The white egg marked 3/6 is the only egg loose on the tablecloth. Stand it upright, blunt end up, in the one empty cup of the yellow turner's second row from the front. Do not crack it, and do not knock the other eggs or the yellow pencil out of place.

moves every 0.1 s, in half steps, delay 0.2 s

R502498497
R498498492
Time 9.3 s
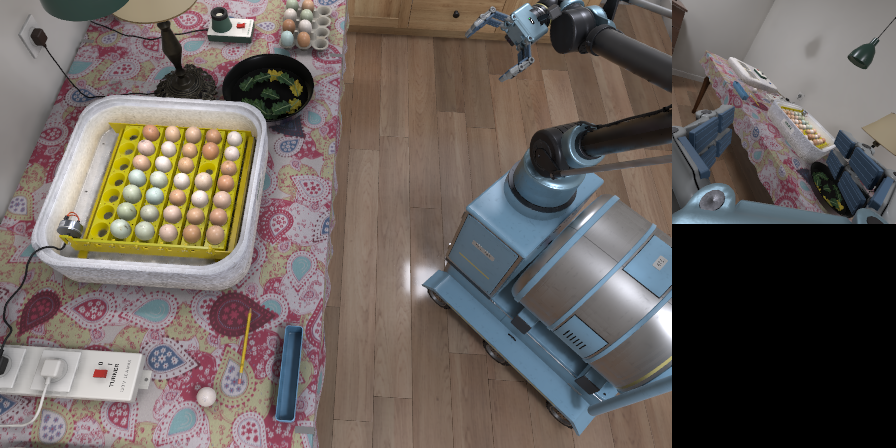C561 R594701477422507438440464571120

R490500485501500498500
R477504468503500495500
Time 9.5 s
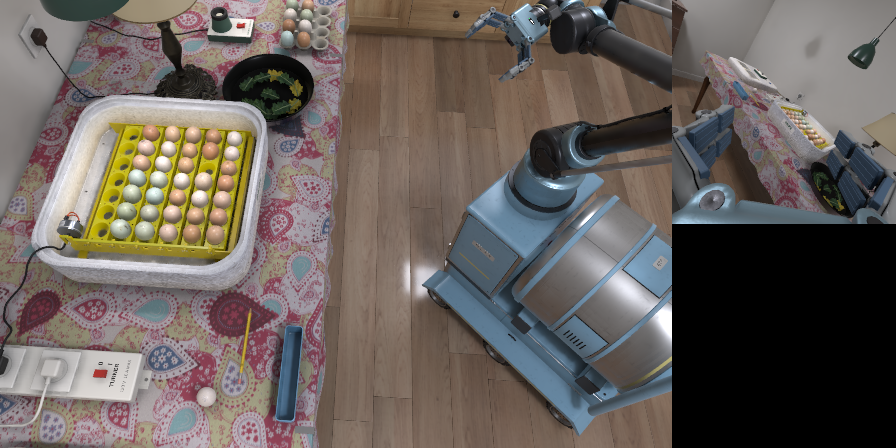C561 R594701477422507438440464571120

R461506452504500493500
R453508438505502491500
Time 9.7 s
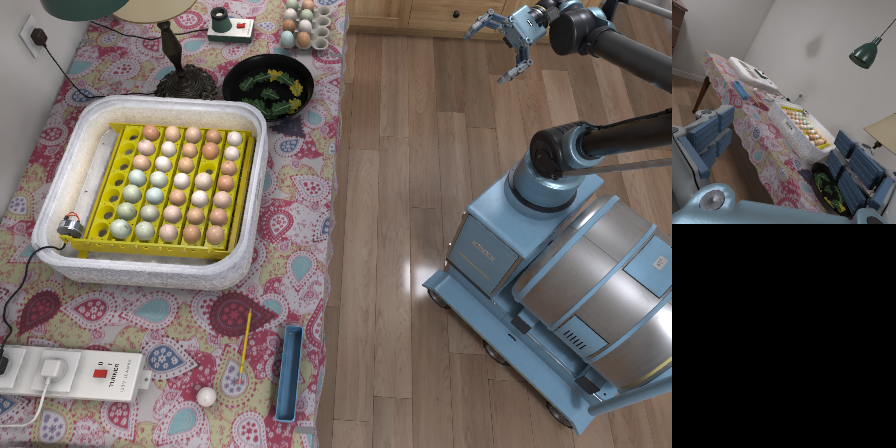C561 R592702475422508438440464571120

R449510436505502491500
R450510434505502491500
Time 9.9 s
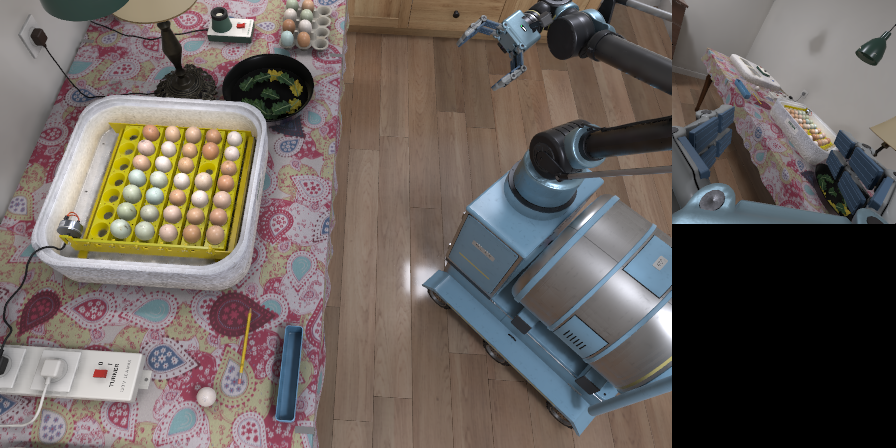C561 R586703469423511437438465570120

R451510437505502491500
R453508438505502491500
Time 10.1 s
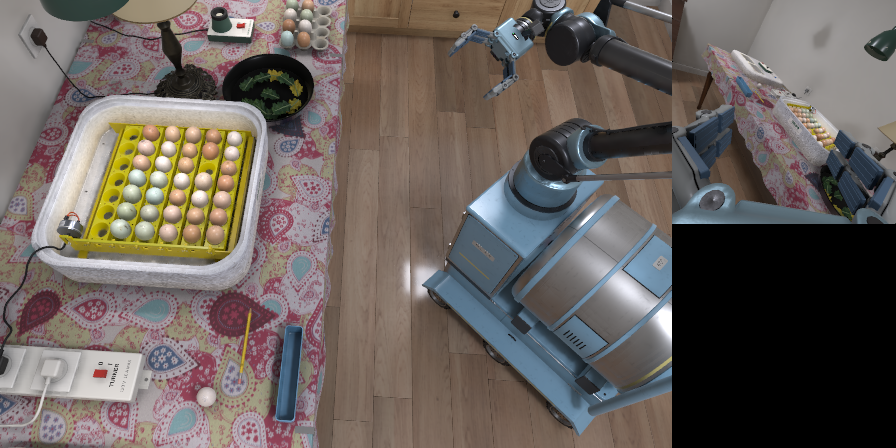C561 R581704463423515438437466570120

R452508440505502491500
R452508440504502493500
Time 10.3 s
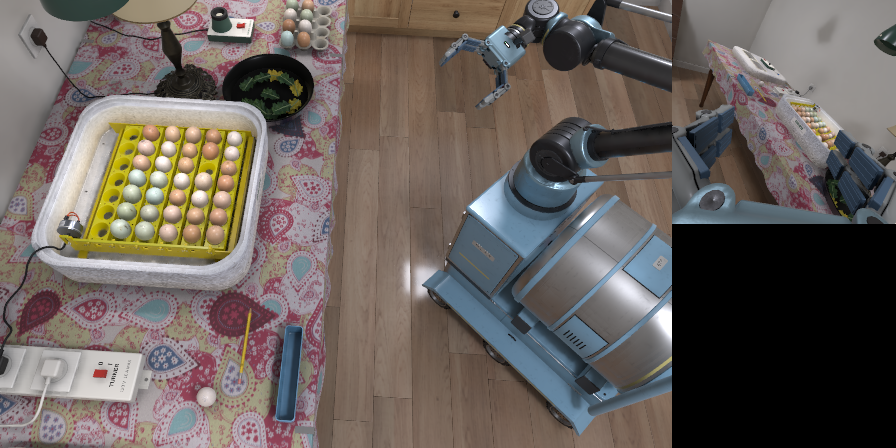C561 R575705456423518438436467569120

R452508440504502493500
R450510439505502491500
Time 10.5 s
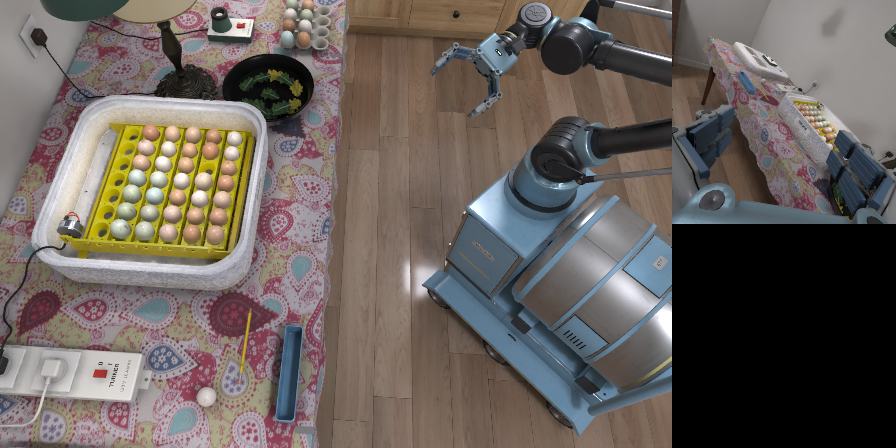C561 R570706450424522439435468569120

R448508438505502491500
R447508437503500490500
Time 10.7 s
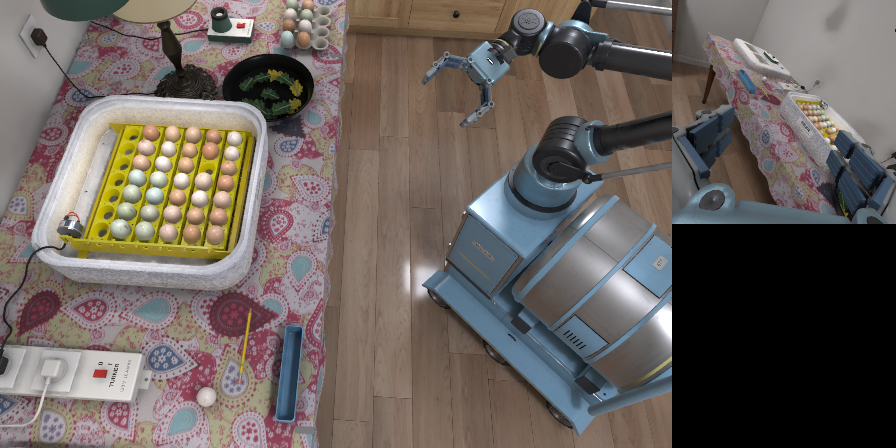C561 R564708444424525439435469569120

R444510433503500490495
R440510428506502490500
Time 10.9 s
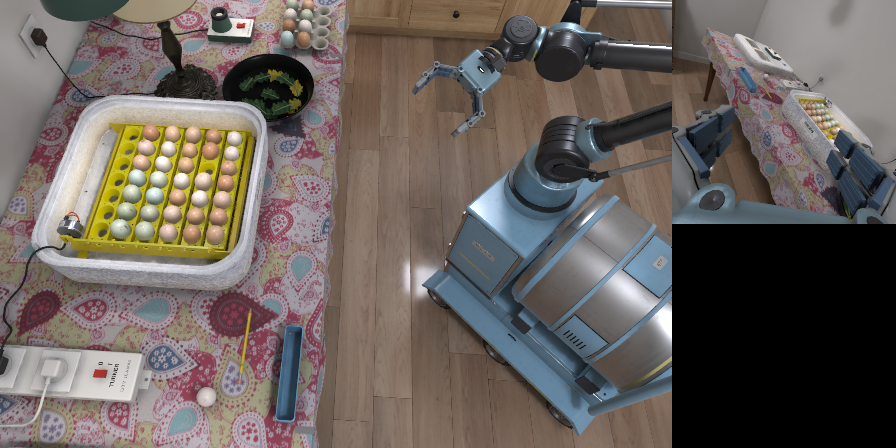C561 R558709438425528440434470569120

R437510424506502490490
R431512419506500490500
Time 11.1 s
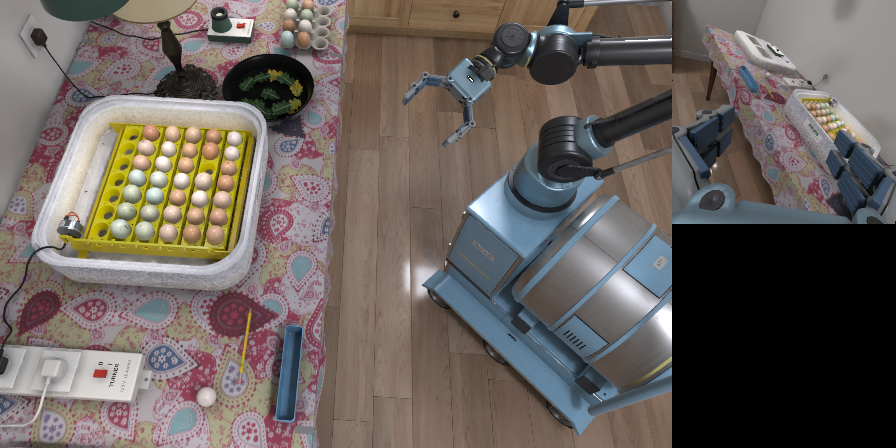C561 R552710431426532440433472568116

R427514414505500487495
R427514411505500487500
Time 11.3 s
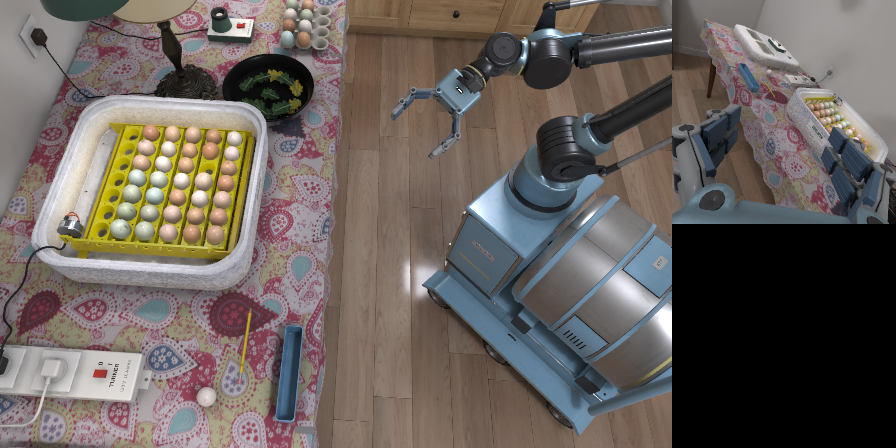C561 R545712423427536442432473568109

R427514411507500488496
R426516413508500486500
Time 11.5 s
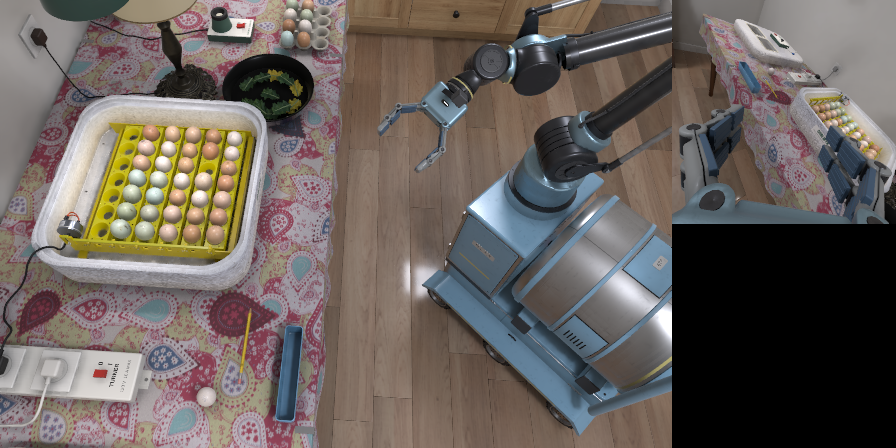C561 R537713414429540442431475568104

R424514412506500485495
R424514412505500487500
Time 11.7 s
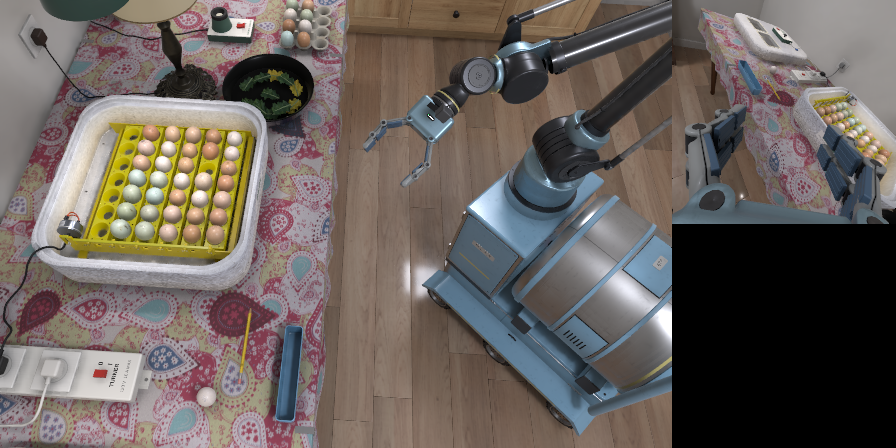C561 R529715405431545443430476567100

R424514412505500487495
R426516413505500487500
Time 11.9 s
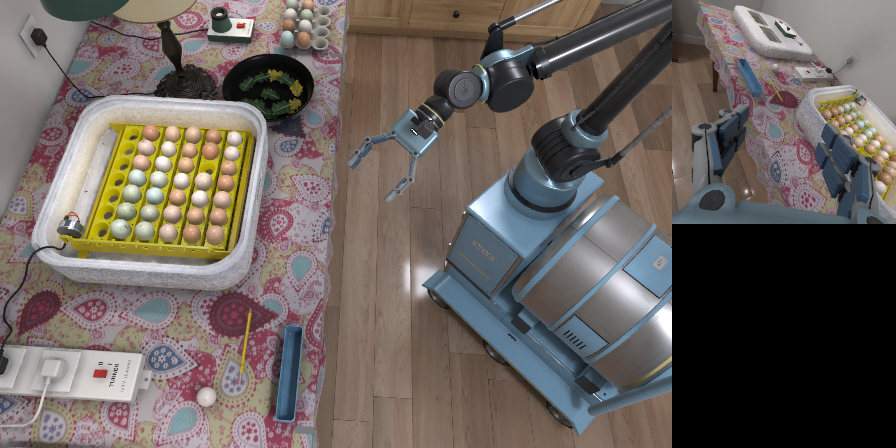C561 R521717396433549444429478567094

R426516413507500488496
R426516413507502488500
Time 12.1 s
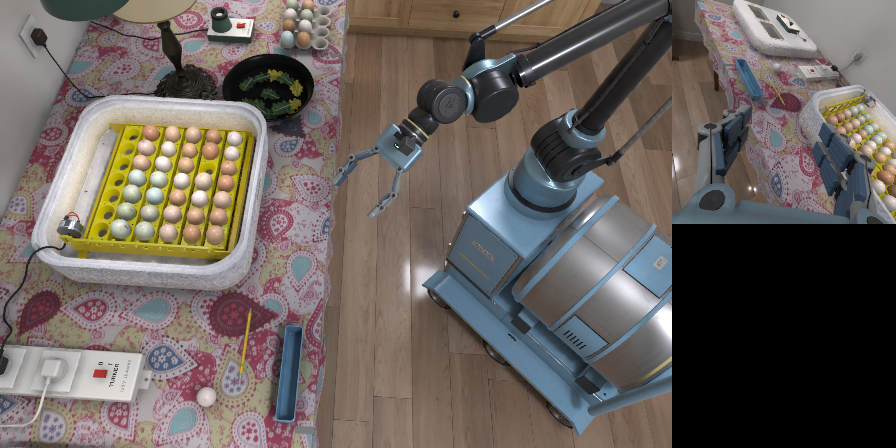C561 R513718387435554445428481566089

R427514411505502487495
R427514411505500487500
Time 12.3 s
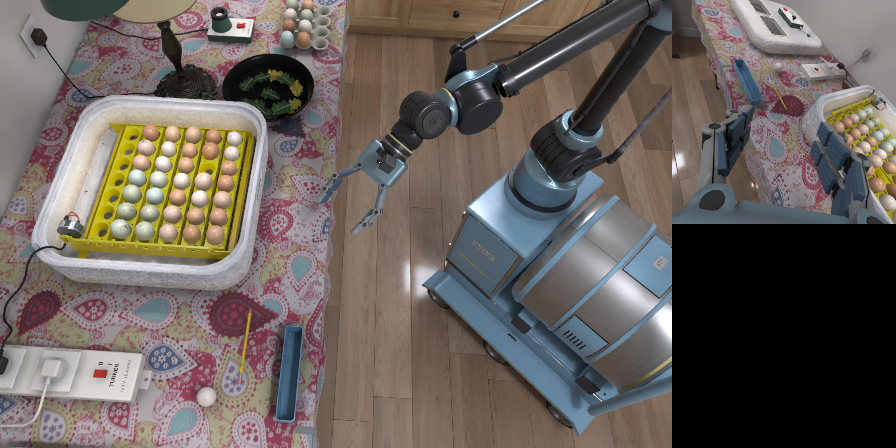C561 R505720378438558447427482566085

R426514413505500487495
R425514415505500487500
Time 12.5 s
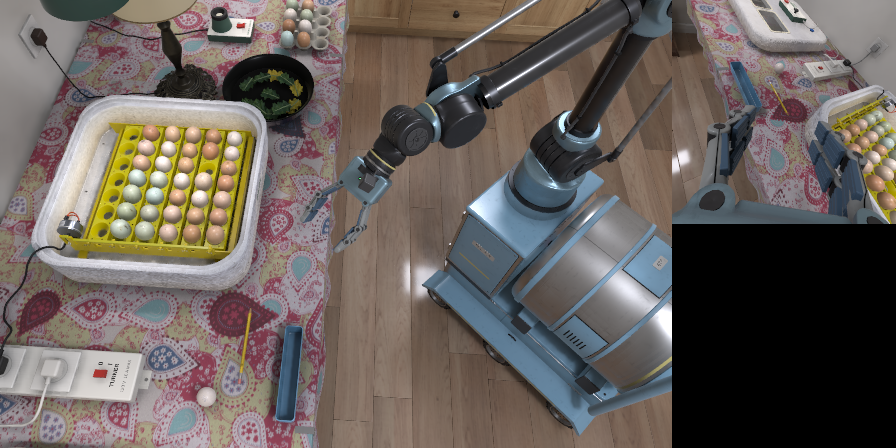C561 R497722369440562449427484566079

R427514414505500487496
R427516414507500488500
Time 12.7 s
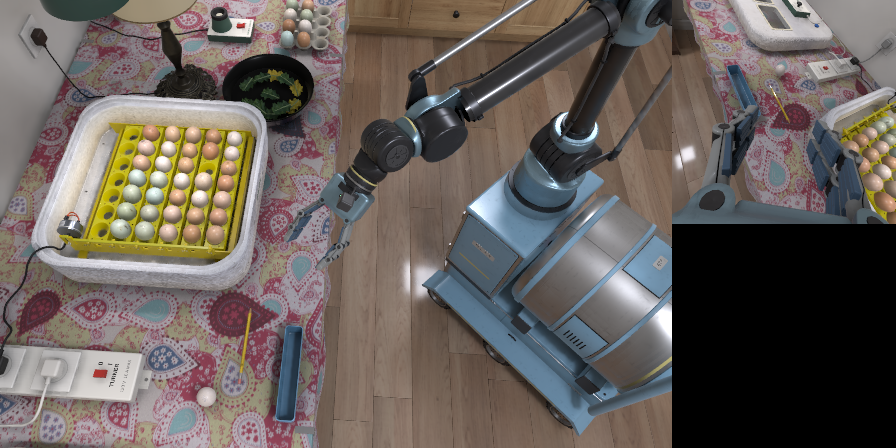C561 R489724360444566450426487566074

R428516412506500490495
R427518414504500489500
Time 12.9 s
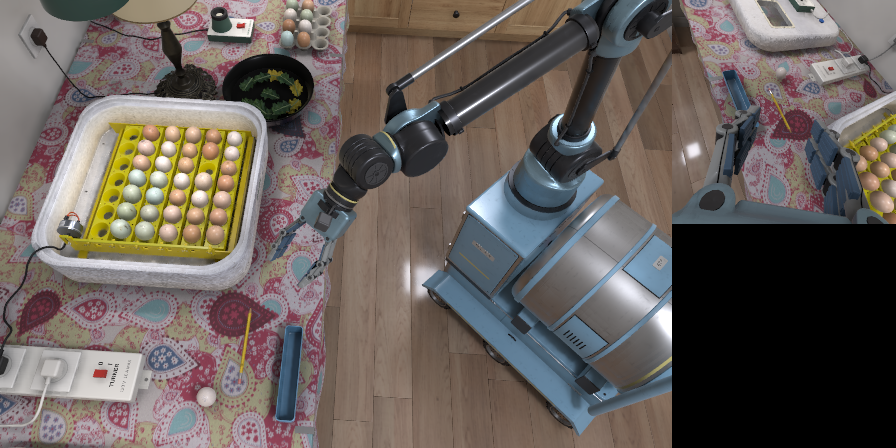C561 R481725352447570452425489566069

R429520415504500489500
R429522415505500487500
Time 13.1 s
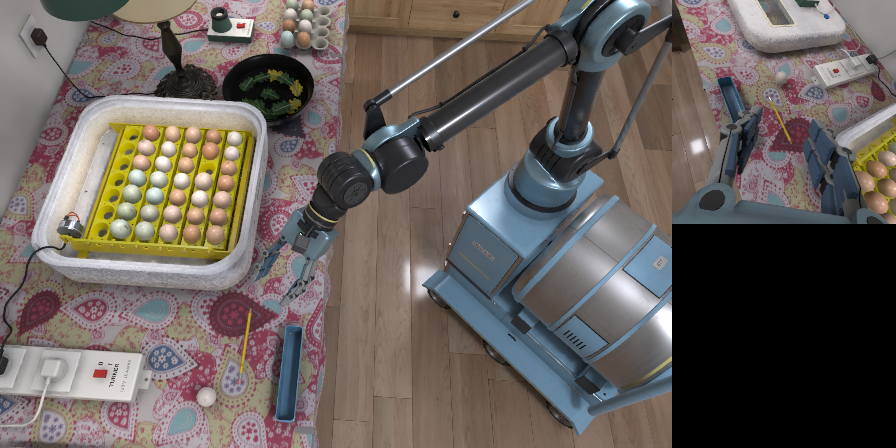C561 R473727343450573453425490565064

R429524415505502487500
R429528415504502489500
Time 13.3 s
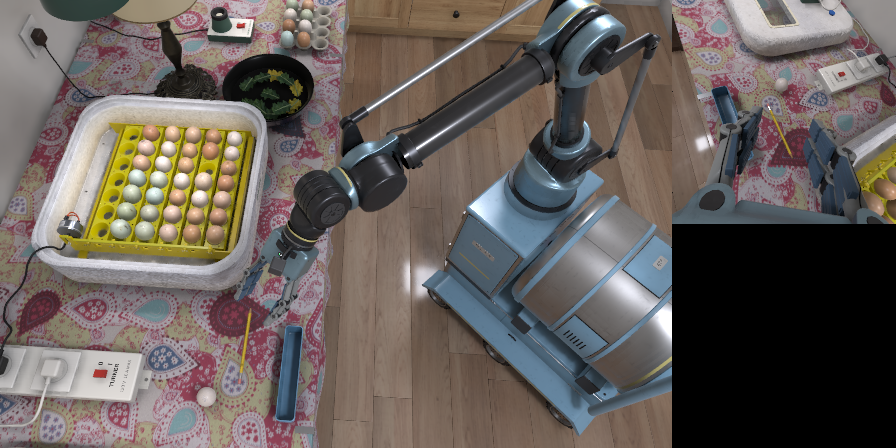C561 R466730334454576455425493565064

R431534416506500490500
R430542420506500490500
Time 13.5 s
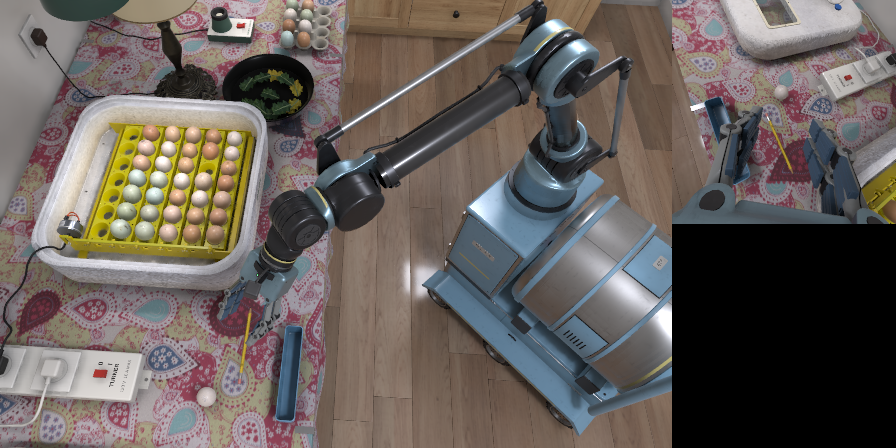C561 R458733325457579457425496566064

R437550424504500489500
R452558440502500492500
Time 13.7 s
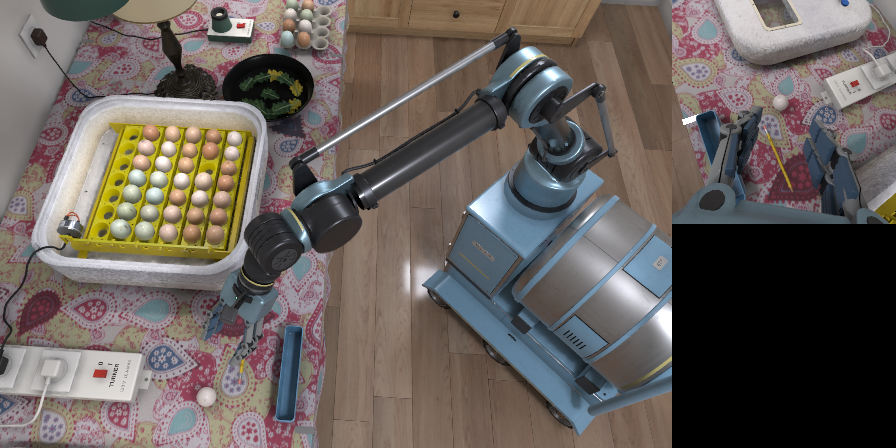C561 R450737317461582459424497565064

R465560457503500495500
R480546475
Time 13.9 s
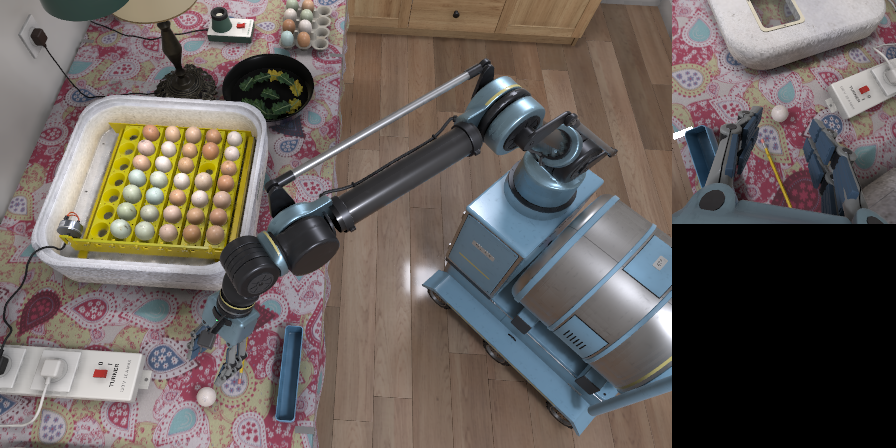C561 R444743309465585460424499565064

R490528485
R499510495
